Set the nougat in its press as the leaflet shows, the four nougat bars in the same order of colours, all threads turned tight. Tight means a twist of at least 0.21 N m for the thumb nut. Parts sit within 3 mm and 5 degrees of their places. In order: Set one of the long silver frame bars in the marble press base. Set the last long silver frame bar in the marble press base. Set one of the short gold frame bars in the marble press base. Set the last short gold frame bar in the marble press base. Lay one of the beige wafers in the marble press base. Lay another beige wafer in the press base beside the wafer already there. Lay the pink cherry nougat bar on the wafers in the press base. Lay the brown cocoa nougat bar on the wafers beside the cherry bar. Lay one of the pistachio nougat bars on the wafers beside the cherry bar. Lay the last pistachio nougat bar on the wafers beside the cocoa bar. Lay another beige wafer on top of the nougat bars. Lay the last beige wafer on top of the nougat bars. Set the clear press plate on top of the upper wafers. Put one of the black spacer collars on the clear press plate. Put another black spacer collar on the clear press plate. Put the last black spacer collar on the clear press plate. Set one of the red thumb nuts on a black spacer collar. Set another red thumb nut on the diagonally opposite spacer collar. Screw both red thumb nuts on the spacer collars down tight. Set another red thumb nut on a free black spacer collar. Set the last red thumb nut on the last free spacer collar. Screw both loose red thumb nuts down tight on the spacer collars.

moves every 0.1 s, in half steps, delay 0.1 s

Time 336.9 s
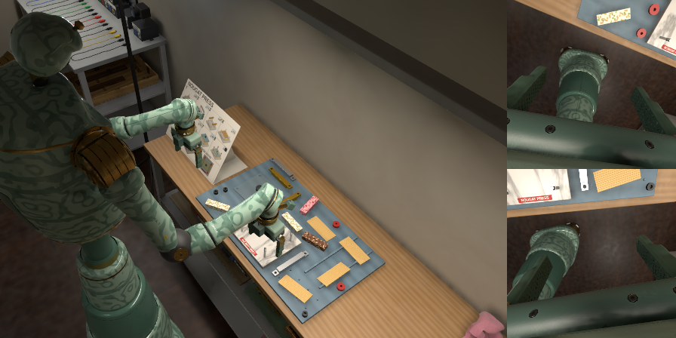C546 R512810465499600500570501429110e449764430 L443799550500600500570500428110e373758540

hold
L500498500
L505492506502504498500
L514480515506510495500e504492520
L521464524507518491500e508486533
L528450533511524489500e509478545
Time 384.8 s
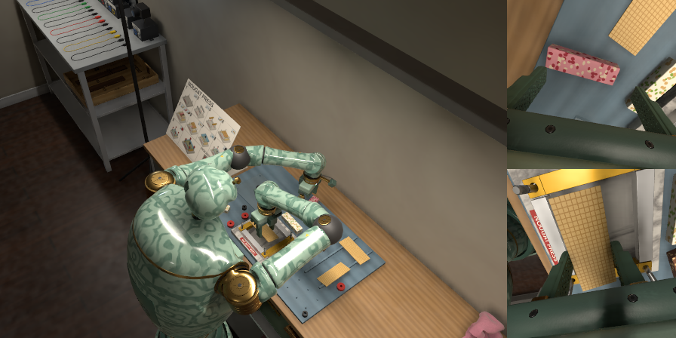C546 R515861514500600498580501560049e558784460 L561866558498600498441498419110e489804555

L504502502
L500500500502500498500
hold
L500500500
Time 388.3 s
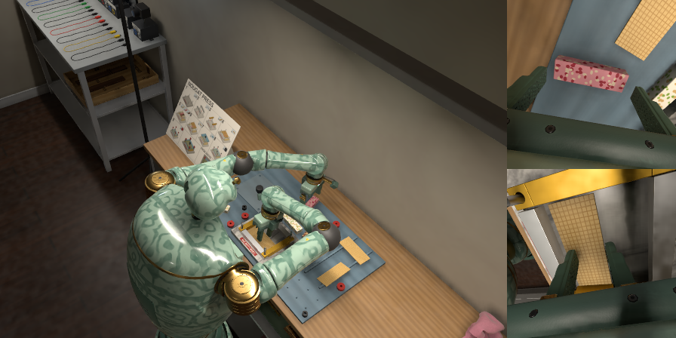C546 R514870515487599490580516558036e558795462 L563867559499600500438499422110e491805552

R491500495
hold
R498498498
R500494500
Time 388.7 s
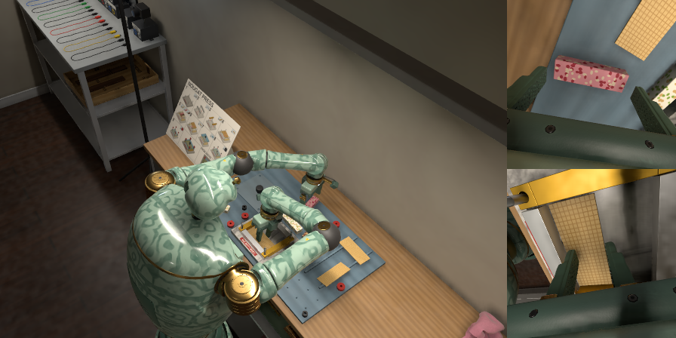C546 R513870514487599490580516558036e558794462 L563867559499600500438499422110e491805552

R502492502
hold
hold
hold
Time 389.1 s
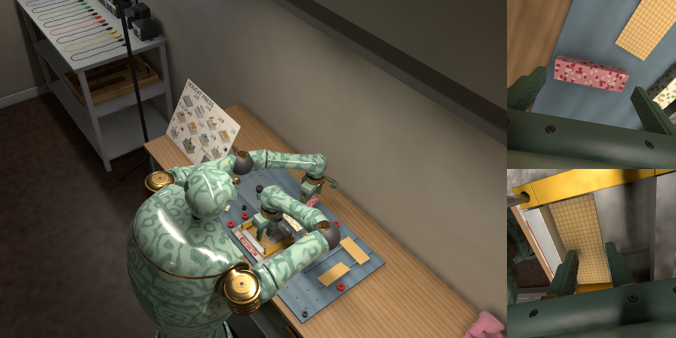C546 R513869515487599490580516558036e558794462 L563867559499600500438500422110e491805552

R498498498
R498494498
R500478498
R502458498500502500531
R515426492500510498500
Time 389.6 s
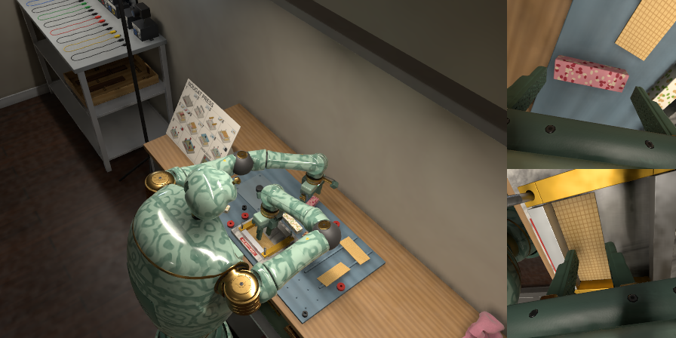C546 R513866514487599490580516558036e558793462 L563867559499600500438499422110e491805552

R532406482500522496500
R563414465497542494500
R591444450497560490500
R612478439497574488500
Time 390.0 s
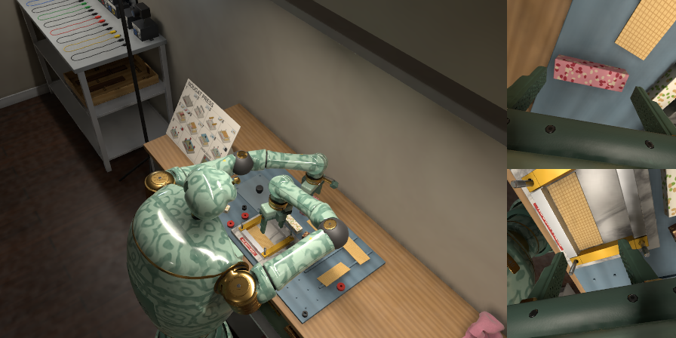C546 R523850510489599492591513539067e561780454 L563867559499600500438499422110e491805552

R618504435497578490500
R618522435497580490500
R618534435497580490500
R614544437499578490500
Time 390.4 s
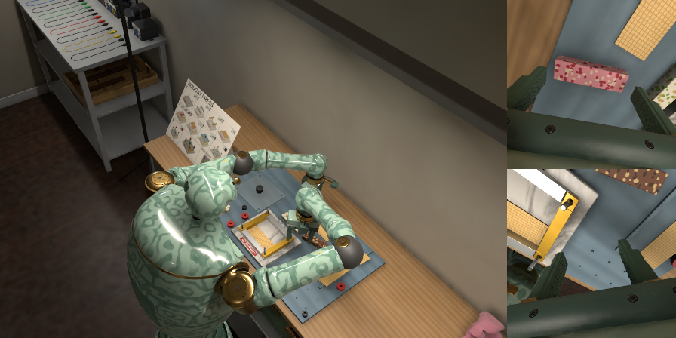C546 R548851497493600496598507484067e567775434 L563867559499600500438500422110e491805552

R612548439501576490500
R608552442501574490500
R601552445501568492500
R576542457501550494500e509538457
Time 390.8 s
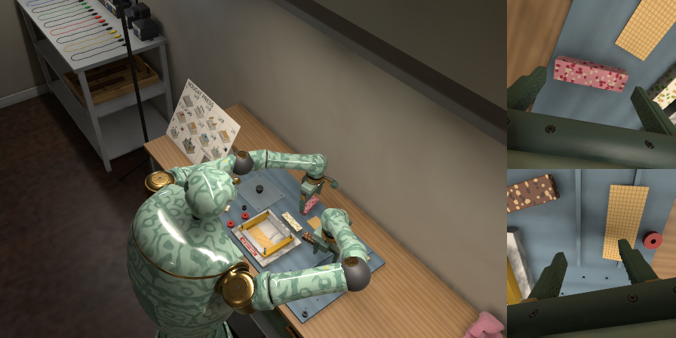C546 R571862484497600499575501434067e571779419 L563867559499600500438500422110e491805552

R549528472502532496500
R523514487500516498500
R506502497
hold
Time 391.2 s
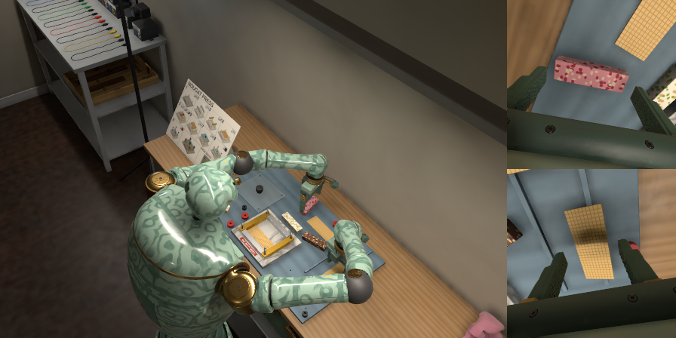C546 R581867480499600500560501420067e572784413 L563867559499600500438500422110e491805553

hold
hold
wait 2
R498512500 L500514500
R498526500 L500528500
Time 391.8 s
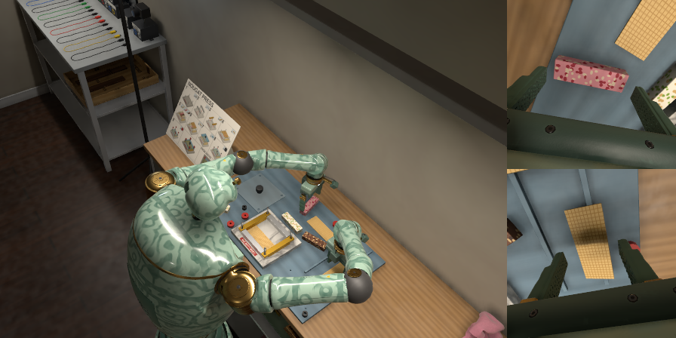C546 R580867480499600500560500420067e572784413 L563867559499600500438499422110e491805553

R498538500500502500500 L500530500
R500540500 L500522500500502500497
R498532500 L498512500
R498522500 L498504498
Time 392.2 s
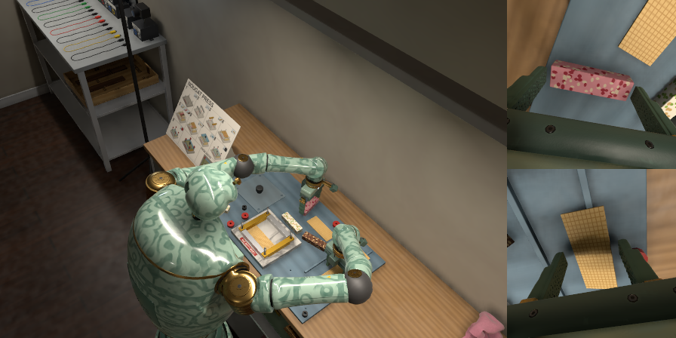C546 R580874480499600499559500419067e573788415 L563873559499600500437499422109e492809551

L498500498500500500497
hold
L500498500500500500497
R500502500500500500481
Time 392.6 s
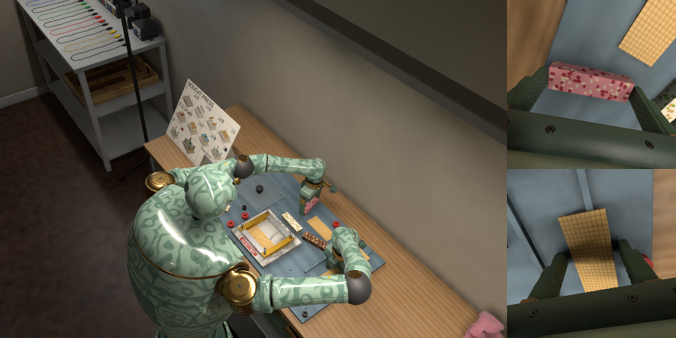C546 R580877480499600500559500419067e573790415 L563874559499600500437499422104e492809551

L500498500500500500497
hold
hold
L498500500500500500497
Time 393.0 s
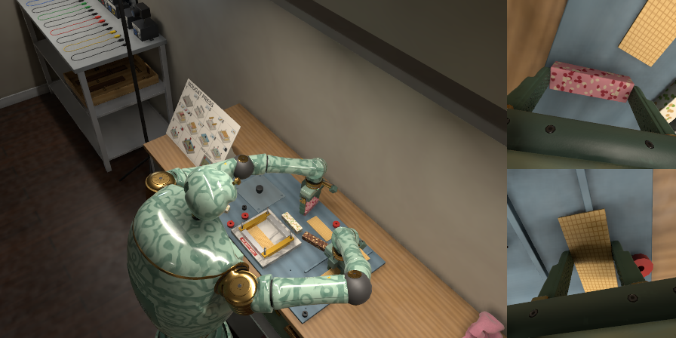C546 R580877480499600500559500419050e573790415 L563874559499600500437499422100e492809551

R498502498500500500497
R498502498500500500496
R498502498500500500509 L500500500500500500497
hold
